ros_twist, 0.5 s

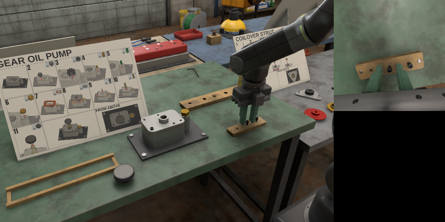R 414 2 875, 0 0 -100, -17 -99 0, 26. Camera -122 593 1401, 74 -40 -54, -49 -87 -3

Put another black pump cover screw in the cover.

twist: {linear: {x: 0.000, y: 0.000, z: 0.001}, angular: {x: 0.00, y: 0.00, z: 0.00}}
gripper: {position: 0.000}
